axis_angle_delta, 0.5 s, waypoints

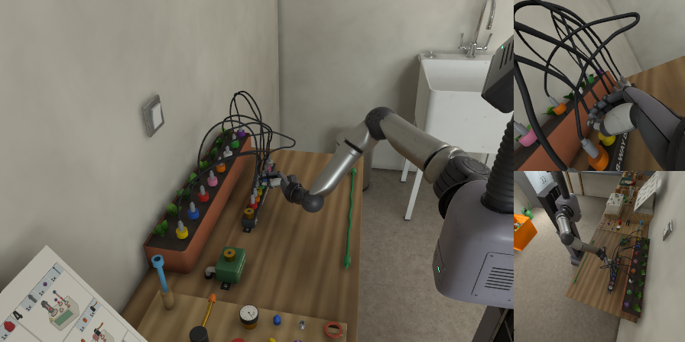R 597 -371 83, 99 8 -10, 8 -100 1, 6, tips 12 29 104, 20 46 105, 4 49 106, -9 36 47. Base. Camera 328 625 808, 22 -80 -56, -97 -23 -5

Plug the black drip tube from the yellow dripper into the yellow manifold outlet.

position: -0.1 0.2 -1.1; rotation: 0.58 0.81 0.13 1.0; gripper: 0.0; thumb: 0.3 2.2 -1.0; index: -0.2 -1.1 -0.5; middle: 0.0 -1.1 -0.6; ring: 0.0 0.0 0.0
base: 0.0 0.0 0.0
